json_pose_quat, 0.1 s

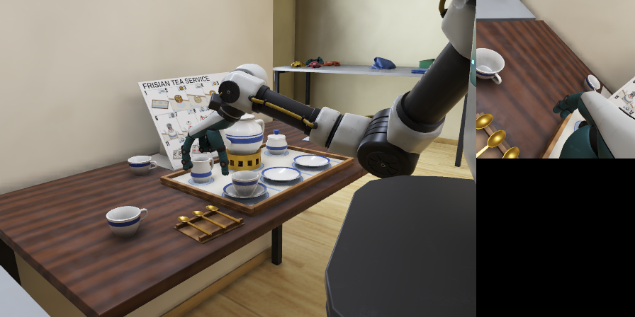R 538 -446 109, 0 0 -100, 100 -10 0, 86, tips 15 -4 124, 24 97 125, 6 98 125, -10 40 66, -21 39 59. Base. Camera 126 322 396, 38 -88 -30, -92 -39 -2
{"arm": {"position": [0.538, -0.446, 0.109], "rotation": [0.001, -0.740, -0.672, -0.002], "gripper": 0.086, "thumb": [0.015, -0.004, 0.124], "index": [0.024, 0.097, 0.125], "middle": [0.006, 0.098, 0.125], "ring": [-0.010, 0.040, 0.066], "little": [-0.021, 0.039, 0.059]}, "base": [0.000, 0.000, 0.000]}

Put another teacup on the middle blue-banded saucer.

{"arm": {"position": [0.561, -0.411, 0.109], "rotation": [0.001, -0.799, -0.602, 0.000]}}
